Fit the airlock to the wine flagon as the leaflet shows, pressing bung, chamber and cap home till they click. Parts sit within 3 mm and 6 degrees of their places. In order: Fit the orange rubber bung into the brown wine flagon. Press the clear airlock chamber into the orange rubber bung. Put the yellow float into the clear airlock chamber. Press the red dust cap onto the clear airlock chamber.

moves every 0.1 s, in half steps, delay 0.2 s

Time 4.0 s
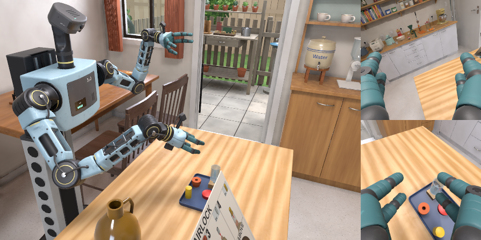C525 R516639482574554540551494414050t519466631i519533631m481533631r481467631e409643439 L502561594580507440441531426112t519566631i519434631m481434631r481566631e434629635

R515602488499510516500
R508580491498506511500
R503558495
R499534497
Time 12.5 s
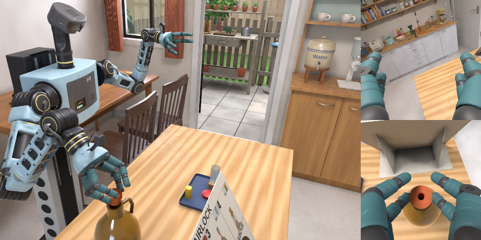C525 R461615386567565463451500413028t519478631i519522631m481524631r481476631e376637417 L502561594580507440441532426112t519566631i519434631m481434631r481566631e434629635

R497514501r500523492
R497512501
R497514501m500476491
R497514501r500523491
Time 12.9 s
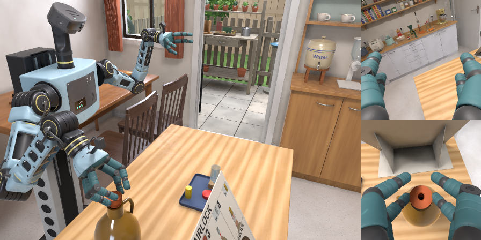C525 R461617386567565463451500413028t519478631i519522631m481524631r481476631e375639418 L502561594580507440441532426112t519566631i519434631m481434631r481566631e434629635

R500516500r500524491
R500516500
R500516500
Rm500475490r500524491
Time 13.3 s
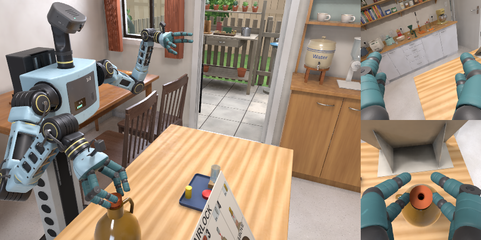C525 R460619386567565463451500413028t519478631i519522631m481524631r481477631e374640419 L502561594580507440441532426112t519566631i519434631m481434631r481566631e434629635

R498500499500500500500
hold
Rm500474490r500525491
Rr500525490
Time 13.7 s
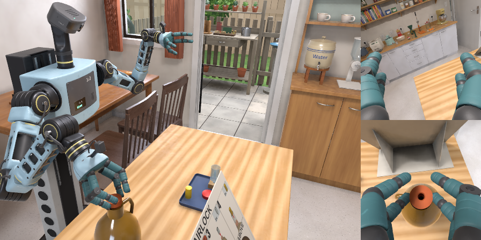C525 R460619386567564463451500413028t519478631i519522631m481524631r481477631e374640419 L502561594580507440441531426112t519566631i519434631m481434631r481566631e434629635

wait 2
R500500500t500497500i500502500m500476490r500523491
Rt500485500i500514500m500488494r500511495
Rt500477500i500523500m500500498r500499498
Rt500480500m500504499r500495499
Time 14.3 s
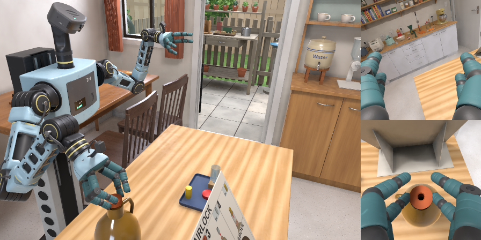C525 R460619386567565463451500413034t519474631i519525631m481524631r481476631e374640419 L502561594580507440441532426112t519566631i519434631m481434631r481566631e434629635

Rm500508500r500491500
Rm500511500r500489500
Rm500515501r500485501
Rm500514501r500486501
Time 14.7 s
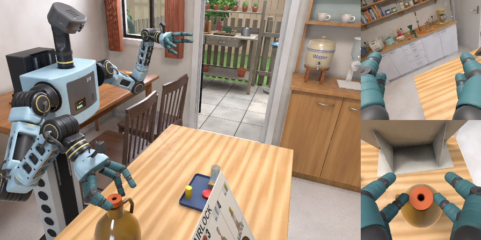C525 R461619386567565463451500413073t519455631i519544631m481530630r481469630e374640419 L502561594580507440441532426112t519566631i519434631m481434631r481566631e434629635

Rm500511501r500489501
hold
hold
R498492499
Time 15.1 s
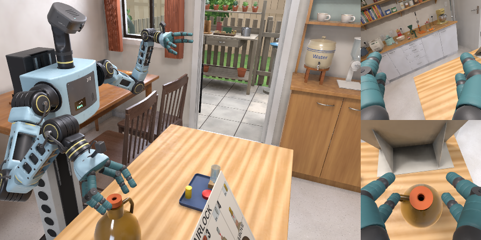C525 R461619386567565463451500413074t519455631i519545631m481544631r481456631e374640419 L502561594580507440441532426112t519566631i519434631m481434631r481566631e434629635

R498484499t500502500i500498500m500498500r500502500
R501478498t500512500i500488500m500489500r500511500
R501476498
R500480500t500512500i500488500m500489500r500511500
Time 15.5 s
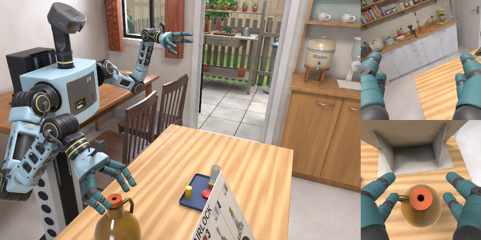C525 R461617386567565463451500413069t519457631i519543631m481543631r481457631e375639418 L502561594580507440441532426112t519566631i519434631m481434631r481566631e434629635

Rt500512500i500488500m500488500r500512500
R497496501t500512500i500488500m500488500r500512500
Rt500512500i500488500m500488500r500512500
Rt500513500i500487500m500487500r500513500
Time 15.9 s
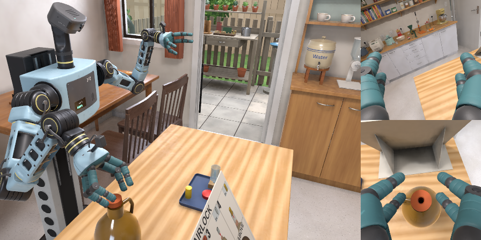C525 R461615386567565463451500413039t519473631i519528631m481529632r481471632e376637417 L502561594580507440441532426112t519566631i519434631m481434631r481566631e434629635

Rt500508500i500488500m500487500r500513500
Rt500505498i500491497m500491497r500509497
Rt500502500i500498500m500497500r500503500
Rt500505498i500493497m500492497r500508497
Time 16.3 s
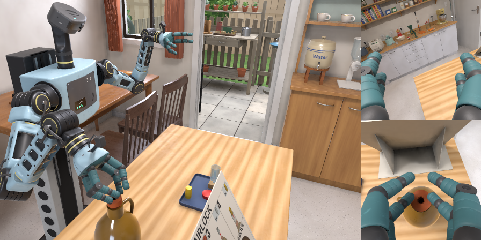C525 R461615386567565463451500413014t519485631i519515631m481515631r481484631e376638417 L502561594580507440441532426112t519566631i519434631m481434631r481566631e434629635

R497504501t500512496i500483493m500483493r500518493
R497508501t500500501i500501501m500500501r500500501
R497512501t500501500i500498500m500498500r500502500
R497514501t500495502i500507503m500506503r500493503
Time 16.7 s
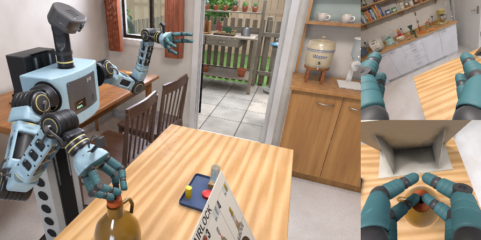C525 R461615386567565463451500413000t519492628i519506628m481506628r481494628e376638417 L502561594580507440441532426112t519566631i519434631m481434631r481566631e434629635

R498520499i500504502m500506503r500493503
R500524500t500498501m500508503r500492503
R501526498m500509504r500491504
R499526497r500490504
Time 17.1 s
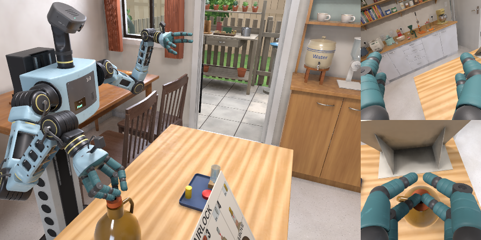C525 R461616386567564463451500413008t519488630i519511630m481508629r481493629e375639418 L502561595580507440441531426112t519566631i519434631m481434631r481566631e434629635

R499528497m500510504r500489504
R499502497502500501500m500511504r500488504
Rm500512504r500487504
Rm500512504r500487504
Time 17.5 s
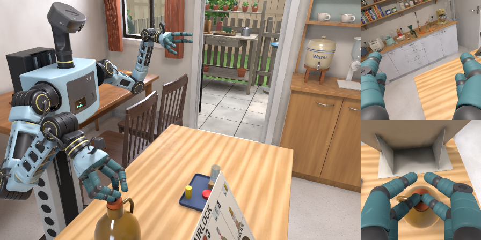C525 R461617386568563462451500413009t519487631i519512631m481508629r481492629e374640419 L502561595580507440441531425112t519566631i519434631m481434631r481566631e434629635

Rm500511504r500488504
hold
hold
R507492507501498503500t500489500i500511500m500519501r500481501
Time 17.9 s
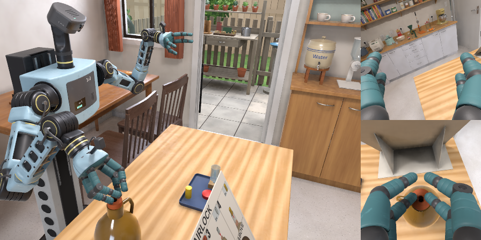C525 R461616386567564463451500413009t519487631i519512631m481514632r481484632e375639418 L502561594580507440441531426112t519566631i519434631m481434631r481566631e434629635

R517478518501496503500t500478500i500522500m500533498r500468498
R535466538502492501500m500534496r500479497
R551462562500486500500m500511498r500494498
R567466585501480498500m500496499r500504499
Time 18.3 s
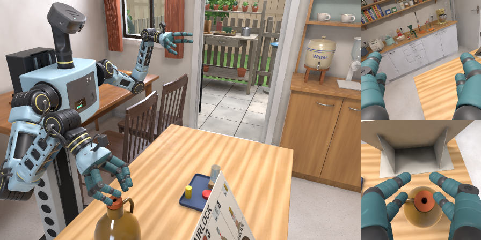C525 R463615388567565464452500412035t519474631i519525632m481535633r481464633e377638417 L502561594580507440441532426112t519566631i519434631m481434631r481566631e434629635

R579476597499476497500m500490500
R586490604501472498500r500504500
R588502605501470498500m500496500r500502500
R590512606501466498500
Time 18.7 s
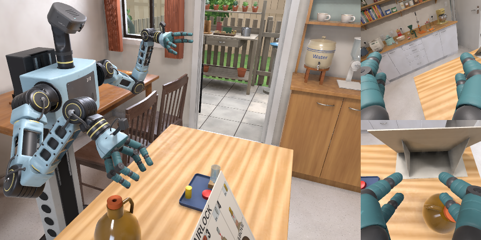C525 R474610402570565471462500408052t519466631i519534631m481537631r481464631e385633416 L502561594580507440441532426112t519566631i519434631m481434631r481566631e434629635

R588520607499464497500
R587526606499464497500e552506530
R586532604499462497500e550506534
R586536604502462497500e549506535
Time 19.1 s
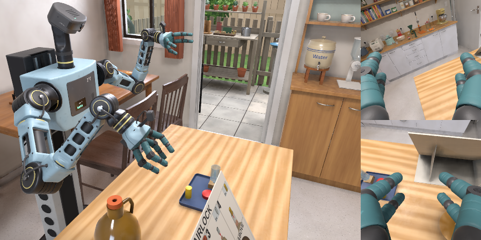C525 R490612420574565484480500402053t519466631i519534631m481535631r481465631e397632419 L502561594580507440441532426112t519566631i519434631m481434631r481566631e434629635

R584540603502462497500
R584544603502462497500
R584548600499462497500
R582552599499462497500
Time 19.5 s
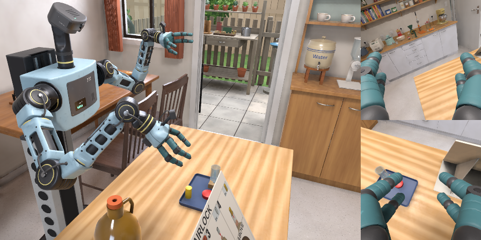C525 R504618437576565501501500400053t519466631i519534631m481535631r481465631e405633425 L502561594580507440441531426112t519566631i519434631m481434631r481566631e434629635

R580556598501464498500
R579560597502466497500
R579564597502468497500
R575570594499470497500
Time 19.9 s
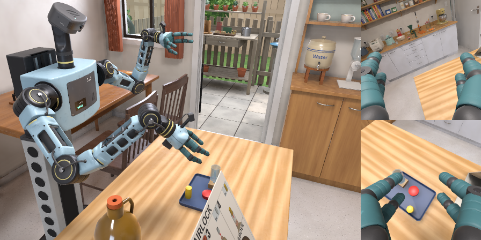C525 R519627454574565517522500402053t519466631i519534631m481535631r481465631e414634433 L502561594580507440441531426112t519566631i519434631m481434631r481566631e434629635

R573572591499474497500
R565572581499478497500
R553570566501482498500
R535560546501488498500
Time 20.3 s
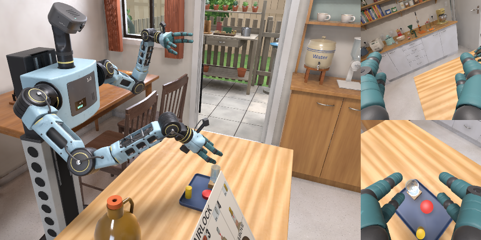C525 R533640472570564530539500408053t519466631i519534631m481535631r481465631e423632445 L502561594580507440441531425112t519566631i519434631m481434631r481566631e434629635

R521548527
R507532511
hold
hold
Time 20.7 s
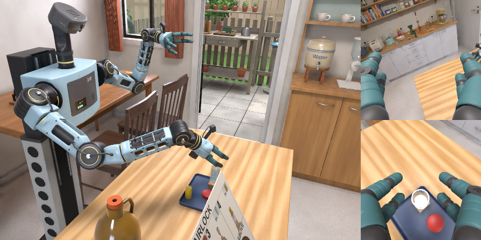C525 R538649478569564534544500410053t519466631i519534631m481535631r481465631e426631451 L502561594580507440441531426112t519566631i519434631m481434631r481566631e434629635

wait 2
R498498499
hold
R500504500
R502516501
R502528501
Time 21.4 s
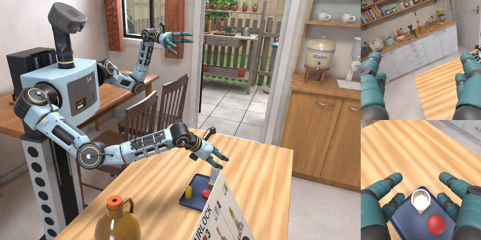C525 R539650479569564534544500410053t519466631i519534631m481535631r481465631e426632451 L502561594580507440441531426112t519566631i519434631m481434631r481566631e434629635

R500540500
R498542499
R498536499
R498524499
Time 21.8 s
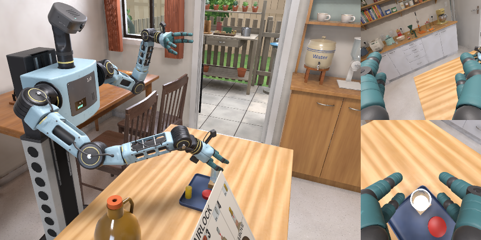C525 R539654479569564534544500410053t519466631i519534631m481535631r481465631e426632452 L502561594580507440441531426112t519566631i519434631m481434631r481566631e434629635

hold
R496506500
hold
Rt500512500i500488500m500488500r500512500
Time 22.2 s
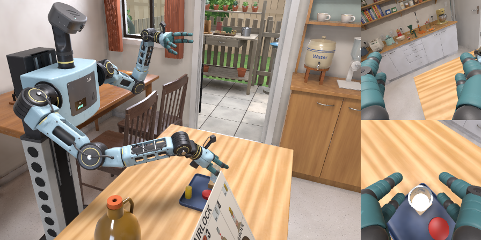C525 R539659479569564534544500410053t519466631i519534631m481535631r481465631e425633453 L502561594580507440441531426112t519566631i519434631m481434631r481566631e434629635

hold
Rt500512500i500488500m500488500r500512500
Rt500503499i500495499m500495499r500506499
Rt500509497i500485495m500484495r500517495
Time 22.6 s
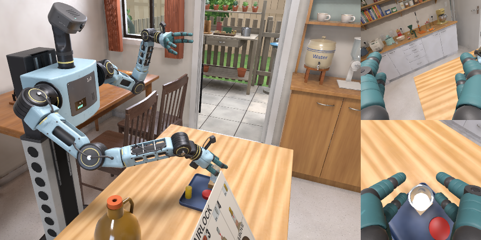C525 R539660479569564534544500410038t519474631i519528631m481528631r481472632e425634453 L502561594580507440441531426112t519566631i519434631m481434631r481566631e434629635

Rt500516494i500474489m500472489r500529488
Rt500520492i500470485m500465484r500535483
Rt500513494i500480489m500467485r500533484
Rt500502499i500496498m500473489r500527488
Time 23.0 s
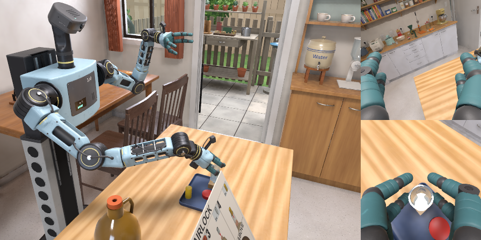C525 R539660479569564534544500410003t519488627i519508626m481524631r481476631e425634453 L502561594580507440441531426112t519566631i519434631m481434631r481566631e434629635

Rt500489505i500517508m500495500r500505500
R498498499m500494500
Rm500493500r500506500
Ri500508503m500491500r500508500
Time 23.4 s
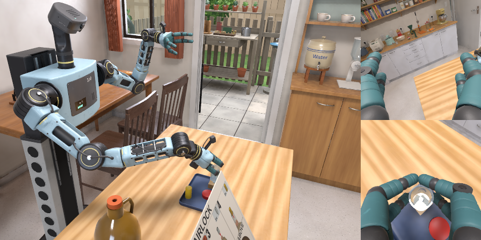C525 R539660479569564534544500410011t519484629i519512628m481525632r481475632e425634453 L502561594580507440441531426112t519566631i519434631m481434631r481566631e434629635

Rm500490499r500510499
Rm500490498r500511498
Rm500489497r500512497
Rm500488497r500513497
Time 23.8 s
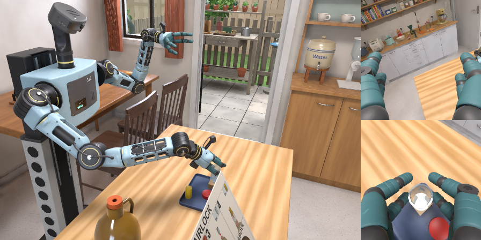C525 R539659479569564534544500410022t519481631i519519631m481524633r481475633e425633453 L502561594580507440441531426112t519566631i519434631m481434631r481566631e434629635

Rr500514496
R497498498m500487496r500515496
Rm500486496r500516495
Rm500485495r500516495
R497500498m500484495r500517494
Rr500518494
Rm500483494
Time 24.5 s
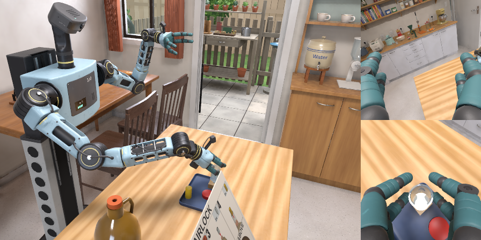C525 R539659479569564534544500410022t519481631i519519631m481524632r481476633e425634453 L502561594580507440441531426112t519566631i519434631m481434631r481566631e434629635

Rm500482493r500519493
R498496499m500481493r500520493
R498484499m500480493
R497466498r500521492
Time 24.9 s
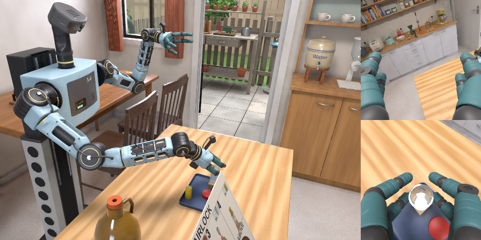C525 R539659479569564534544500410022t519481631i519519631m481524632r481476632e425634453 L502561594580507440441531426112t519566631i519434631m481434631r481566631e434629635

R495442497m500479493r500522492
R491420492501504498500m500478492e507480481
R482400479501508498500m500477492r500523491
R469388466500512500500m500476492r500524491
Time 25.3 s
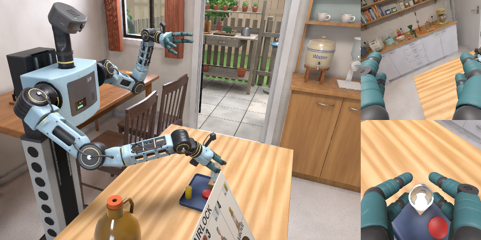C525 R539653479569564534544500410022t519481631i519519631m481524632r481476632e426632451 L502561594580507440441531426112t519566631i519434631m481434631r481566631e434629635

R454388450500516500500m500475491
R442390438500520500500r500525490
R435398426500522500500m500474490r500526490
R430408420500524500500m500473490
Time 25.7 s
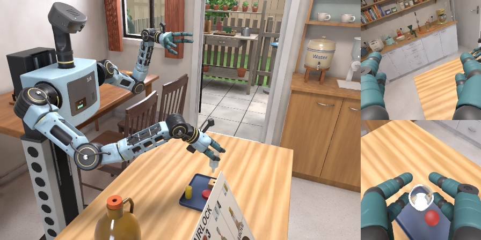C525 R535638474571563530538500408023t519481631i519519631m481524632r481476632e425630446 L502561594580507440441531426112t519566631i519434631m481434631r481566631e434629635

R424416414500526500500r500527489
R421422411500528500500m500472489
R419426407502528501500m500471489r500528489
R417432406501530503500m500470488r500529488
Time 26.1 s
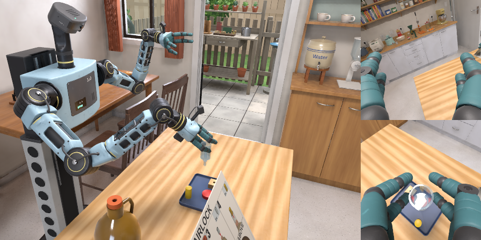C525 R523620459576563518523500403023t519481631i519519631m481524632r481477632e419630436 L502561594580507440441531426112t519566631i519434631m481434631r481566631e434629635

R414436404501530503500e465484447
R414442404499532502500m500469487r500530487
R413444401499530502500r500531487
R412448400500530500500m500468486r500531486
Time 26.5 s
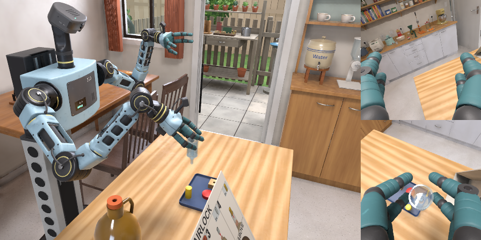C525 R509609443577563505506500400023t519481631i519519631m481524632r481477632e413628427 L502561594580507440441531426112t519566631i519434631m481434631r481566631e434629635

R410452399500530500500m500467486r500532486
R410456399500530500500
R408460398501530503500m500466485r500533485
R409464396501528503500m500465485
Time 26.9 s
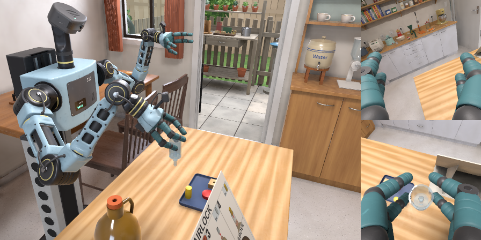C525 R497601428578563493491500400023t519481631i519519631m481524632r481477632e408626422 L502561594580507440441531426112t519566631i519434631m481434631r481566631e434629635

R408470395501528503500m500465484r500534484e443482462
R408476395499526502500m500464484r500535484e423476454
R407482397499524502500m500464483r500535483e418480458
R409490400499520502500m500463483r500536483e422492470
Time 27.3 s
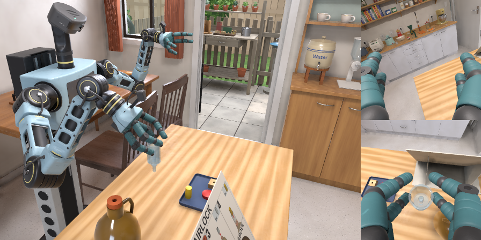C525 R482595411575563481475501403023t519481631i519519631m481523632r481476632e400624415 L502561594580507440441531426112t519566631i519434631m481434631r481566631e434629635

R419502411500516500500m500463482r500536482
R434514425500514500500m500462482r500537482
R453522447m500462481r500538481
R469524466499506502500m500461481
